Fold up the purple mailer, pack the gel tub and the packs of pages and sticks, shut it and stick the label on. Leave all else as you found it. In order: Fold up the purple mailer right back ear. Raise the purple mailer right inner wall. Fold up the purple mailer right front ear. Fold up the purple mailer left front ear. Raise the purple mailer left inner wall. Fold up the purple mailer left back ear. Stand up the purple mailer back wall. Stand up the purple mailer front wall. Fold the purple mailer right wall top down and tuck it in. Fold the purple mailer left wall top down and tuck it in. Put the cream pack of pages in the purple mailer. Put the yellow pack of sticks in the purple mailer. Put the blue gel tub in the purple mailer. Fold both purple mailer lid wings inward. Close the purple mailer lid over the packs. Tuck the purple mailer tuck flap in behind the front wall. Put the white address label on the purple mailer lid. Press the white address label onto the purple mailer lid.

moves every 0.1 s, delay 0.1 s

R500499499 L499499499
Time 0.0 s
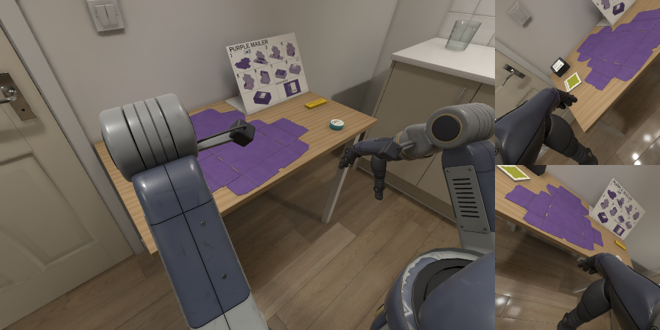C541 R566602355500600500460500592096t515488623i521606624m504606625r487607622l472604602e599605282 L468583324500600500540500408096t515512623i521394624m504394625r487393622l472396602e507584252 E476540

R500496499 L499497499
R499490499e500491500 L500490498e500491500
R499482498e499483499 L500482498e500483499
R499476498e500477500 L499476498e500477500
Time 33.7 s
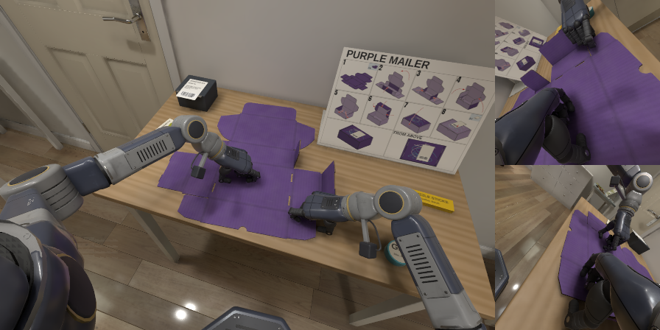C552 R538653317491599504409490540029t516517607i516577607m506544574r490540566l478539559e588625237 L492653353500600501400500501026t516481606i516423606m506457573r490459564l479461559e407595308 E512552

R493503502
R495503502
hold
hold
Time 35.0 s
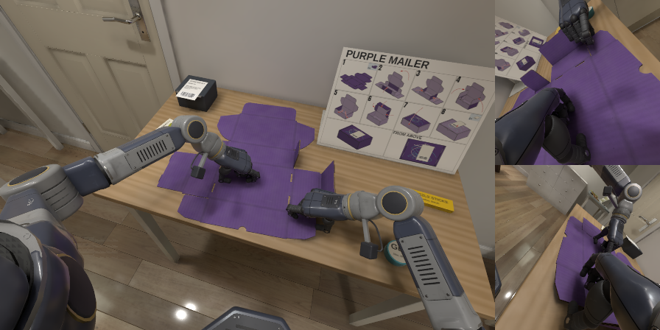C552 R536648318483598508410481540030t516515608i516577607m506544574r490540566l478539559e586626236 L491653353499600501400499501026t516482606i516424606m506457573r490459564l479461559e407595307 E512552

R491489501501500505500
R489489501502499505500
R487488502502499504500
R483488503500500503500
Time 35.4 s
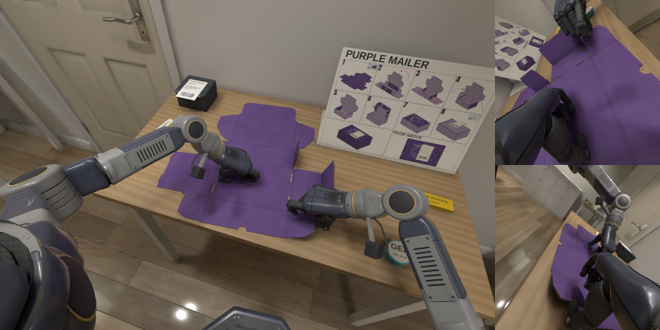C552 R534644319477597511411475539029t516516607i516577607m506544574r490540566l478539559e585626236 L491653353499600501400499501026t516482606i516424606m506457573r490459564l479461559e407595308 E512552

R479488504t500503499
R474490505499500500500
R469494506499500497500
R468497507499500496500
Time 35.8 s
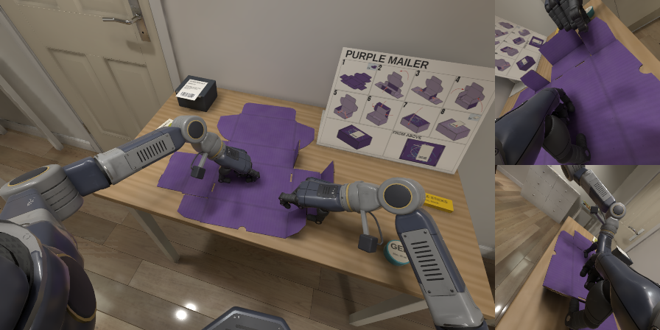C552 R527638320476597510412474539027t516518606i516577607m506544574r490540566l478539559e587625241 L491653353499600501400499501026t516482606i516424606m506457573r490459564l479461559e407595308 E512552

R468501507498500497500e501493527
R469508507498500497500t501499500
R472515506499500496500
R477521505499500496500
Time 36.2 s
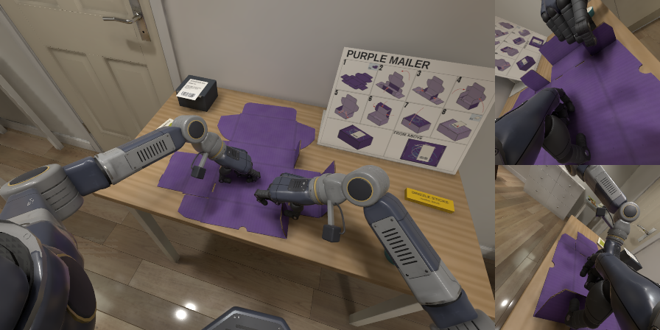C552 R514639322482598507410481539027t516519606i516577607m506544574r490540566l478539559e588622252 L492653353500600501400500501026t516481606i516423606m506457573r490459564l479461559e407595307 E512552

R482524504499501497500t500499500
R489521503499501498500t500498500
R495516501
R499509500t500498500
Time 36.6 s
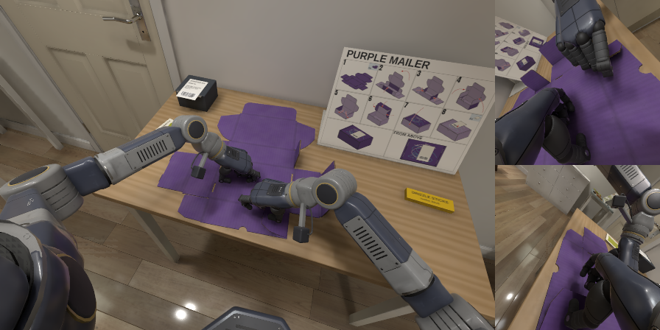C552 R506649324488599505409486540028t516517606i516577607m506544574r490540566l478539559e583623256 L492653352500600501400500501026t516481606i516423606m506457573r490459564l479461559e407595307 E512552

Rt500498500
R501502501
Rt500498501
R502500501t500498501 L500512499
R506488500 L499501499499500498500t500502501i500499502m500500501r500500501e497500498
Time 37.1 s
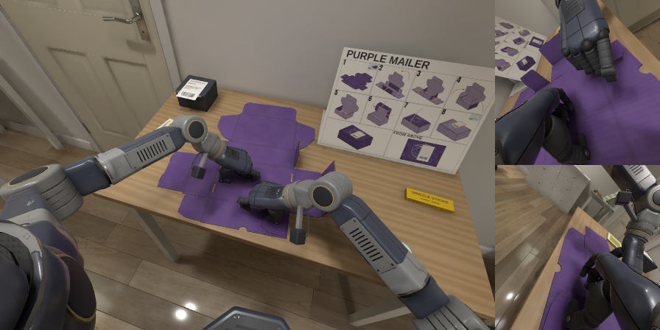C552 R505650324487599505409486540028t516517607i516577607m506544574r490540566l478539559e583623256 L492653353500600501400500501026t516481606i516423606m506457573r490459564l479461559e407595307 E512552

R511474500t500498500 L496489498499499497500t499504502i499498503e491496495
R518462502500500500500 L487476495500499496500t499504502i499497503m500500501l500500501e484495488
R523459504500499498500 L478469488501499495500t499503502r500500501e477495481
R517472519498499495500t500501500 L468477482500499496500e473498473
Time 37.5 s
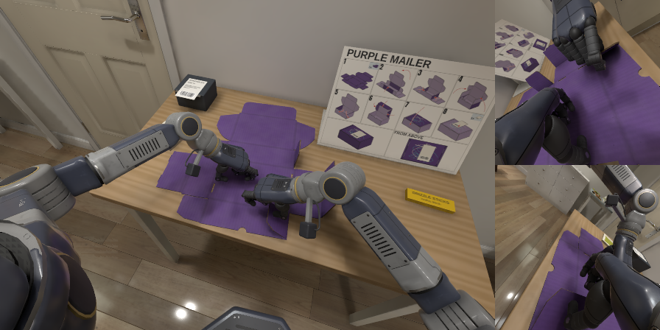C552 R511638324488599505409487540030t516515607i516577607m506544574r490540566l478539559e588618259 L488646350504600500400504500031t516485608i515421609m506457574r490459565l479461559e400592301 E512552

R507489537497500493500 L462487479500500497500e474500467
R498504547497500493500 L460493479
R493516545498500494500 L460494479499500499500
R491528532499500496500 L461494478499500498500
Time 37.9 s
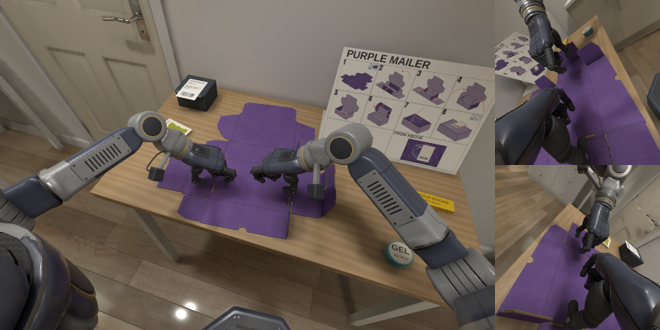C552 R514635340497600501408497540029t516516607i516577607m506544574r490540566l478539559e586607277 L472641342508600501400508499032t515486609i515420610m506457574r490459566l479461560e389593285 E512552

R491536519e486501509 L463493478e484499465
R493536509e490506502 L471494482e488496474
R495531505 L480496488e493497483
R498523502 L491499494e497499493
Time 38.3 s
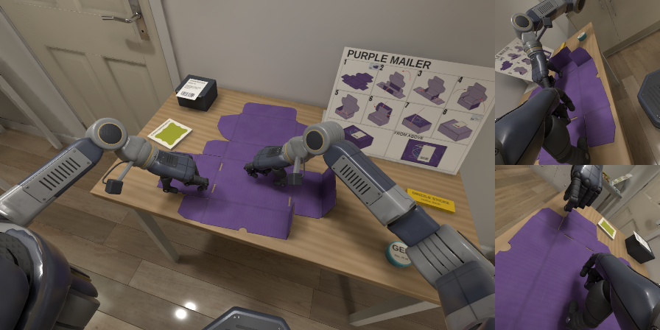C552 R511647348500600500408500540029t516516607i516577607m506544574r490540566l478539559e582607280 L458638335510600500400510499032t515486609i515420610m506457574r490459566l479461560e384593274 E512552

R500516500 L498500498500500500500e499499499
R501513499
R501516498
R500517498
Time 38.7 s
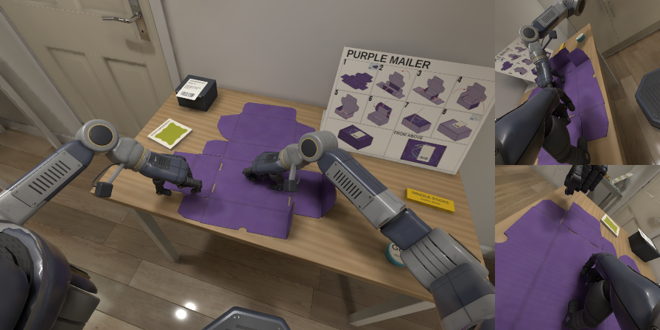C552 R510653350500600501408499540028t517517607i516577607m506544574r490540566l478539559e580609280 L455637334510600501400510499032t515486609i515420610m506457574r490459566l479461560e383592273 E512552

Rt499499500
Ri500500501
hold
hold
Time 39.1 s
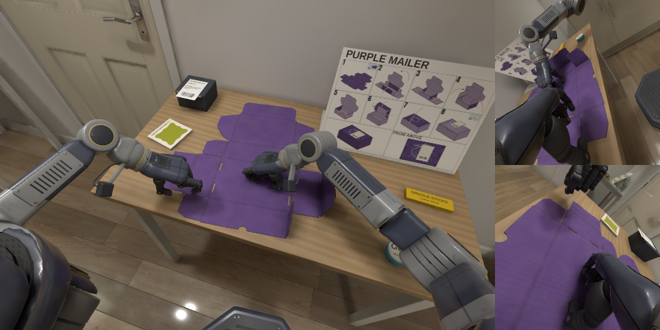C552 R510653351500600501409500540028t517517606i516577607m506544574r490540566l478539559e580609281 L455637334510600500400510499032t515486609i515420610m506457574r490459566l479461560e383592274 E512552

hold
Rt499498501 L500500502
Rt498498501 L500501503
Ri500500502
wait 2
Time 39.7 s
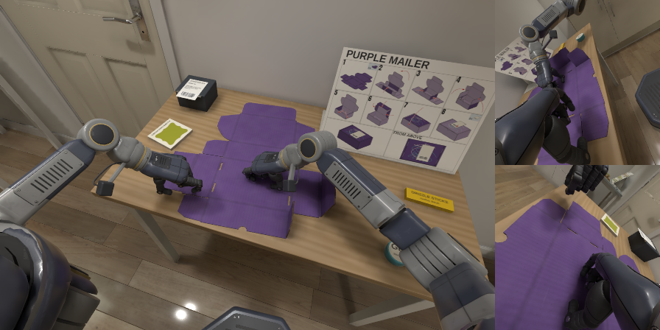C552 R510653351500600501409500540029t517517607i516577607m506544574r490540566l478539559e580609281 L456638335510600500400510499032t515486609i515420610m506457574r490459566l479461560e383592274 E512552

L499511503499501500500t500499500i500501500
Ri500502502 L498523504499502500500t501495499i501505499m500500499r500500498l500500499
L500529503t500498500i500502500m500499500r500501500
Ri499502502 L501529502t501494499i501505499m500500498r500500498l500500498
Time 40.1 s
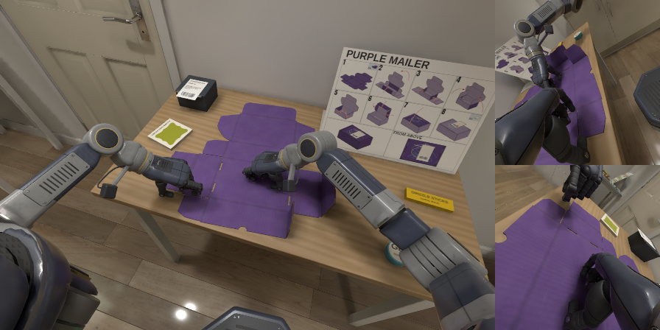C552 R510653351500600501409500541029t517516607i516576607m506544574r490540566l478539559e580609281 L455646335510600499401510501028t516483609i516424609m506456573r490460565l479461559e385596274 E512552

Rt497499501 L502524501t500491498i501508497m500500497r500500497l501500497e505509498
L502517500t500491498i501509497m500500497e503505499
Ri499503502 L504508500t500505499i500495500m500500502r500500502l500500502e501503499
L506503500i499492501r500500502l500500502e501502500
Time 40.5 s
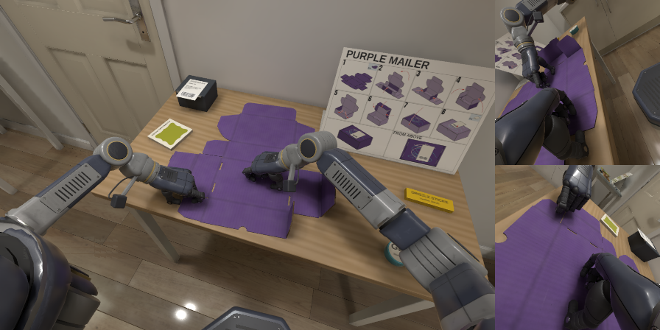C552 R510653351500600501409500541029t516516607i516576607m506544574r490540566l478539559e580609281 L456653335510600500400510501017t516476607i517431607m506456571r491460563l479461556e387599274 E512552

L508502499t500508500m500500503r500500502e501501501
L507502499t501506500r500500501l500500501e501501500
Ri499503502 Le501502500
Ri499504502 L502503500500500499500t502502500
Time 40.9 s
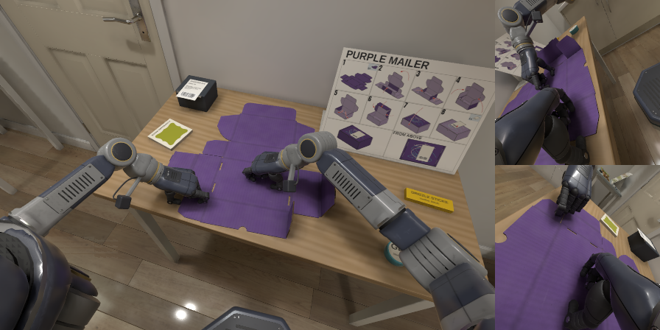C552 R510653351500600501409500541029t516516607i516577607m506544574r490540566l478539559e580609281 L458653335509600500400509501030t515485607i516423608m506456574r491460565l479461559e387599275 E512552

hold
Lt503501500
hold
L502503499t503500499
L503503499
Rt497498501i499505502 L503501499499499498500
L503499498499499497500t504499499
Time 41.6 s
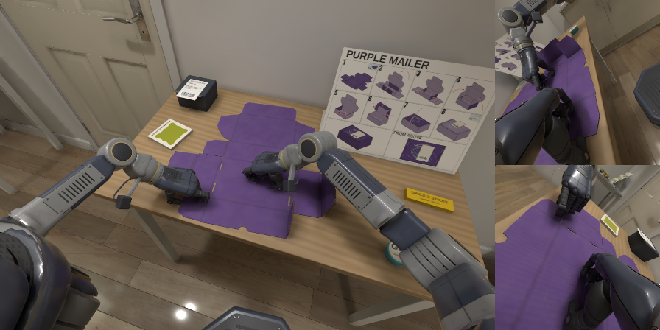C552 R510653351500600501409500541029t516516607i516577607m506544574r490540566l478539559e580609281 L458652335510600501400510501030t515485607i516423608m506456574r491460566l479461559e387599274 E512552

L504497498499500497500
L504495499499500497500
L504494499499500496500
L505493499500500495500t502498498
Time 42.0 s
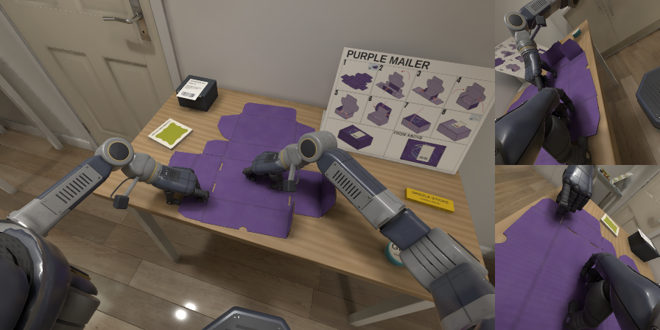C552 R510653350500600501409500541029t516516607i516577607m506544574r490540566l478539559e581609281 L459651335514599500401514501031t517486607i516423608m506456574r491460566l479461559e388600273 E512552

Ri499505502 L506492499500500495500t501497498
Rt497499500 L507490498499500495500
L508490498499500495500t501496498
L510489498499500494500t501496498e500501497
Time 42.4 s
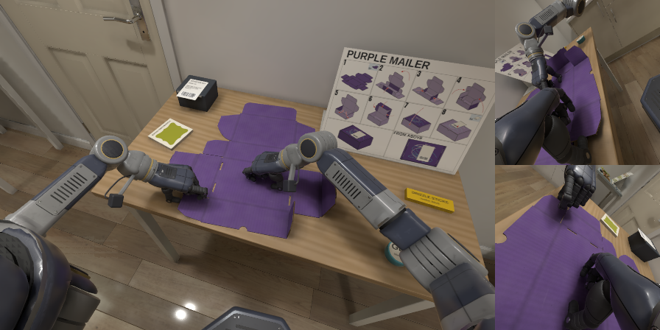C552 R510653350500600501409500541029t516516607i516577607m506544574r490540566l478539559e581609281 L459647335521598500402521501030t517485607i516423608m506456574r491460566l479461559e388601271 E512552

Ri499505502 L512488498500500494500t500496498e500501498
L513488498500500495500
Ri499505502 L517488497t499496498
L522488496t499496498
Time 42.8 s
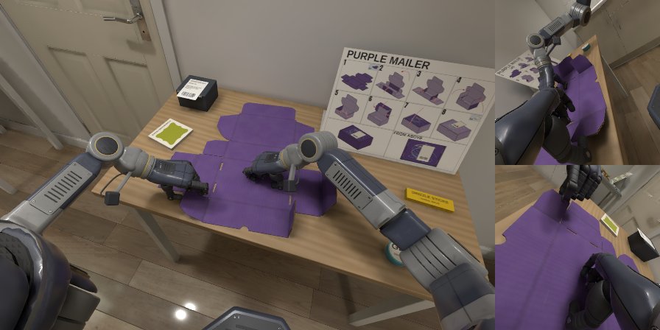C552 R511653351500600502409500541030t514516607i516578607m506544574r490540566l478539559e581609281 L462640334526597501403526501029t517484607i516423608m506456574r491460566l479461559e388600271 E512552

Rt499500500 L528491495499500500500t499497498
Rt500500501 L533495495499500502500t499498499
L537503495499500504500e504498518
R500517498498499500500 L537511495499500504500t499503501e506499520
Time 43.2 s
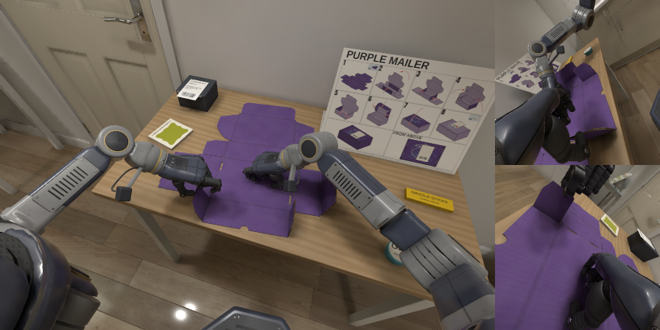C552 R510653351500600502409499541029t514517607i516579607m506544574r490540566l478539559e581609281 L472635332523597501403523500023t517478604i516423608m506456574r491460566l479461559e388599275 E512552

Rt501499501 L533520496499501504500t499506502e510504519
Ri499502503 L529523497499500503500t499508502e512507516
Rt501498501 L524521496500500503500e510506513
Rt501498501i499502503 L518523496500500503500t500503501e509506510
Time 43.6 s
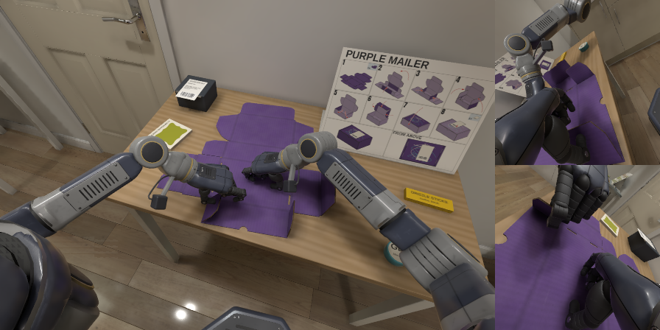C552 R510653350500600501408499540029t515517607i516579607m506544574r490540566l478539559e580609280 L485642329516599500401516500028t515483607i516423608m506456574r491460566l479461559e391599283 E512552

L511521498500500502500t500502500
Rt502499501i499502503 L505516500
Rt502499501 L502508500
L500503501
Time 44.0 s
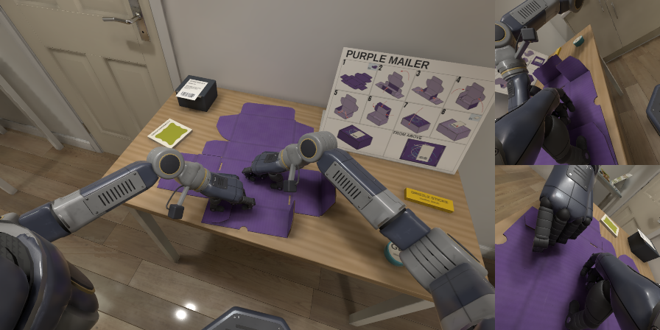C552 R510653351500600502408499540029t515516607i516578608m506544574r490540566l478539559e580609281 L489650328514599500401514501030t515485607i516423608m506456574r491460566l479461559e394602286 E512552

Ri499502503
Rt503499501 Lt501500500
L500502501500500500500t501497499i500504500
Rt503499500 L497495500503501500500t501495499i500505500
Ri499501502 L494487499506503501500i501505500
L491483500507504501500t501496500i501505500
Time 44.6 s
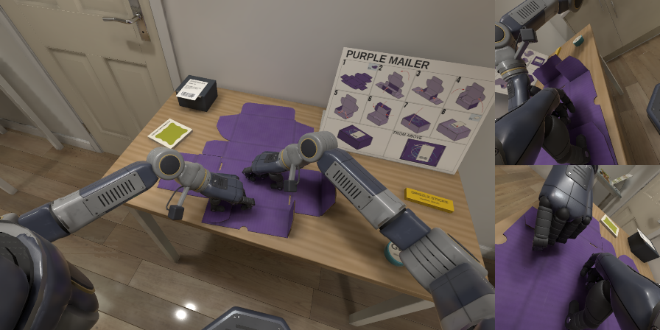C552 R510653350499600501408499540030t515516607i516578608m506544574r490540566l478539559e580609281 L488648328513599503401513502024t516481606i516427608m506456574r491460566l479461559e393600285 E512552

L489484500506503501500t501497500i501505500
L487485499507503502500t501497500i501505500
L485487499507503502500i500505500
L485491499506503502500t500496500i500505500
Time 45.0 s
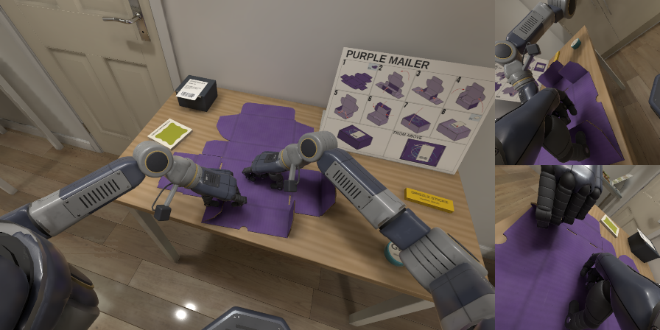C552 R510653350500600501408499540030t515516607i516578608m506544574r490540566l478539559e580609281 L484642328511599512401510508018t517478606i518433608m506456574r491460566l479461559e390597283 E512552

Rt503499501 L486494499506503502500t500496500i500505500
L488497499505503502500t501496500i501505500e492493490
L488500499505502502500t501496500i501505500e493494490
L489501499505502501500t501496500i501505500
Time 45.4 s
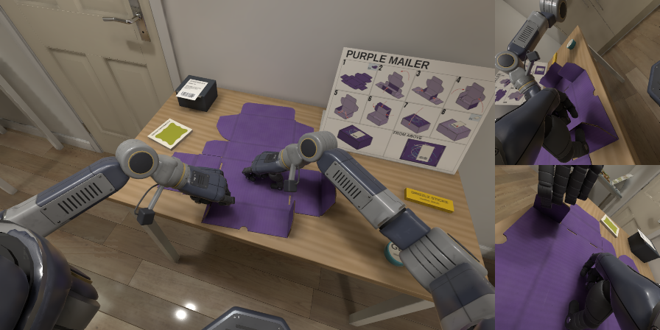C552 R510653351500600501408499540030t515516607i516578608m506544574r490540566l478539559e580609281 L477638327509597521401507513011t517473606i518439608m506456574r491460566l479461559e386595278 E512552

L489501499504502501500t500496500i500505500
Ri499500502 L489501499504501502500t500496500i500505500
Rt503500501 L489501499505501502500t500496500i501505500
L489501500505502501500t500496500i501504500
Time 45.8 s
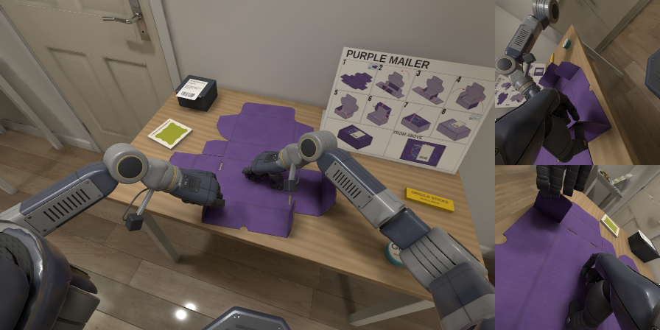C552 R510652351500600501408499540030t515516607i516578608m506544574r490540566l478539559e580609281 L472638327508596528401504516003t518468606i519445608m506456574r491460566l479461559e383593272 E512552

L490501499504502501500t500496500
L494501500502501501500t500496500
L498501501t500496500
Lt501494496i501508495m500500499r500500499l500500499
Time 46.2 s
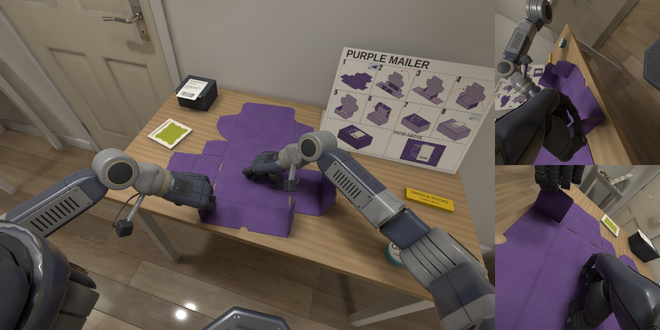C552 R510652351500600501408499540030t515516607i516578608m506544574r490540566l478539559e580609281 L468638327507594534402501518000t518464607i520448609m506456574r491460566l479461559e382593267 E512552

Lt502487491i503514489m500500497r500500497l500500497
Lt502482487i504519484l501500497
L500500502m500500497r500500497
L500497505498500501500t503481488i505519485m500500497r499500497l501499498
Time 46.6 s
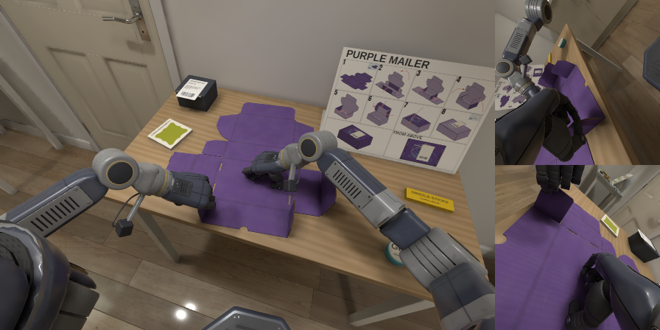C552 R510652350500600501408499540029t515516607i516578608m506544574r490540566l478539559e580609281 L468638327507594533402501518000t518463606i519449608m506456571r491460563l479461557e382593268 E512552

L501494510495500501500m500500497l500499498
L502493514493500502500m500500497r500500497l500500498
Rt502500501i499499502 L503493518492499502500m500500497l500500498
L504494523490499502500i505519484m500500497r500499497l500499498
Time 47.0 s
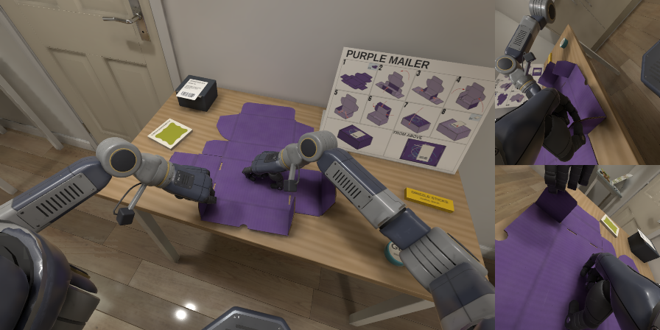C552 R510652351500600502408499540029t515516607i516578608m506544574r490540566l478539559e580609281 L469636330505597525402501518000t518463606i519449608m507456567r490460560l479460554e384590278 E512552

L505495526490500502500
L505499528491500502500t502481487m500500497l500499498e513489536
L505502528493499502500m500499498r500499499
Ri500498501 L505506526496499502500
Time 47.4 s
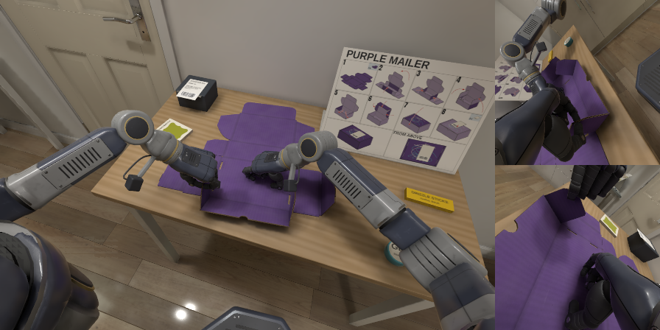C552 R510653351499600502409499540029t515517607i516578608m506544574r490540566l478539559e580609281 L471634338503599512402501518000t518463606i519449608m507456565r490459557l478459552e388587290 E512552

L505509524
Rt501500501 L503510520m500500499r499499499l500499500
L502511517500500500500
L502511514
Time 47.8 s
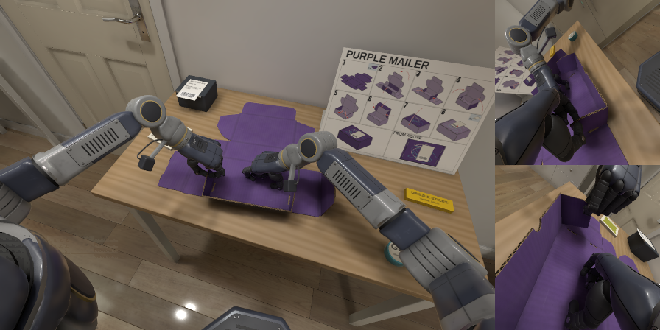C552 R510653351500600501409499540029t515517607i516578607m506544574r490540566l478539559e580609281 L473636348502600508402500518000t518463606i519449608m507455563r490458556l478458551e394587299 E512552

L502511512
Ri500497501 L501511510
L501510508
hold
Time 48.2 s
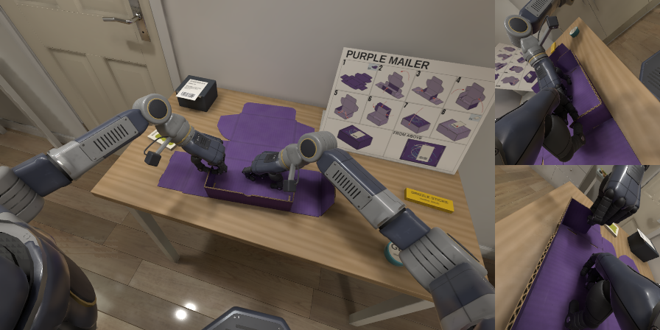C552 R510653351500600501409499540029t515517607i516578607m506544574r490540566l478539559e580609281 L474639352502600508402501518000t518463606i519449608m507455562r489457556l478458551e396588301 E512552

Rt500500501 L500505502
hold
hold
L499502500t502485491i504515489e498496501
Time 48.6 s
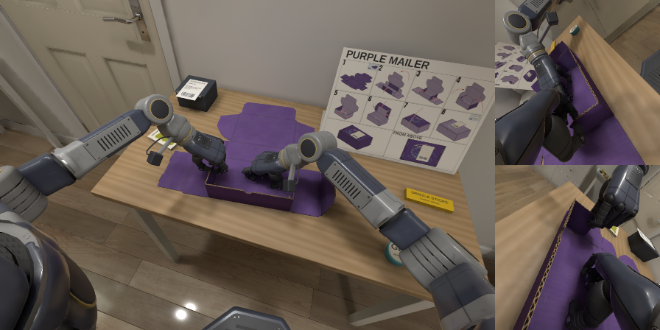C552 R510653351500600501409499541029t515517607i516578607m506544574r490540566l478539559e580609281 L474640353502600508402501518000t518463606i519449608m507455562r489457556l478458551e397589301 E512552

Rt500499501i500496501 L499499501t500495497i501506497e498495501
L497491503500499499500t500501500i500499500
L494484506499498498500t500502500i500498500
R501517496 L483484510498497497500t500504500i500496500
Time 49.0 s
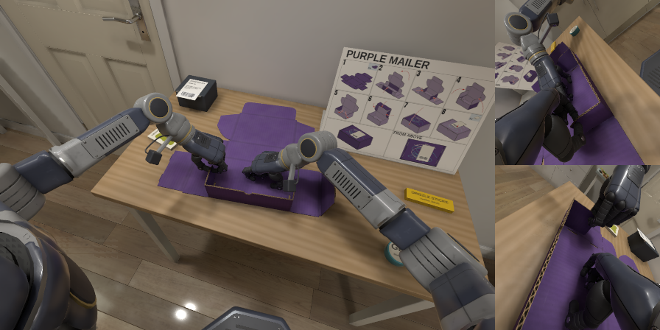C552 R510653351500600501409499541029t515517607i516577607m506544574r490540566l478539559e580609281 L474637354503600508401502517000t518464606i519449608m507455562r489457556l478458551e396586301 E512552

L471491513497497497500t500505500i499493500m500500501r500500501l500500501
L462499515497497498500t499510500i498485500m500501506r500500503l501502503e494498494
L457505517497497498500t498518503i497479500m500501508r500501503l501503504e495497496
L456508518497497498500t498514502i498483500m500501507r500502506l500501504e498499498
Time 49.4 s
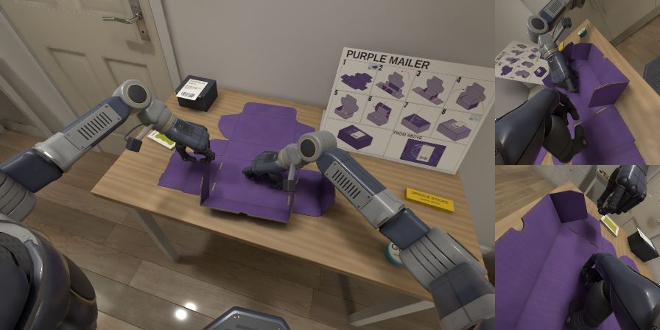C552 R510653351500600501409499541028t515517607i516577607m506544574r490540566l478539559e580609281 L463634359506600504401506513007t518470606i518440608m507456564r489458557l478458552e393586299 E512552

L457510517497497498500t499508500m500500505l500500503e500500500
Ri500498502 L462515515497498498500m500500504r500500504l500500503e503501504
L468521513498499499500t500500499r500500502
Rt500499502 L482528507499499500500r500500502
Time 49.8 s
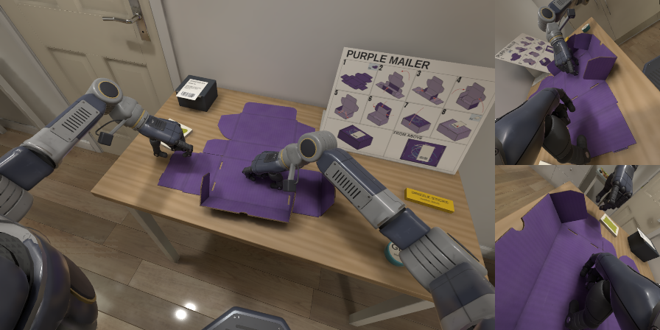C552 R510652351500600501409499541029t515517607i516577607m506544574r490540566l478539559e580609281 L442639367510599500401510508029t516484607i516423608m507457573r490459564l478460557e394586300 E512552

Rt499499502 L495533502l501500501
Ri500499501 L502528500r500500501
L503519500
L504510500l500501501
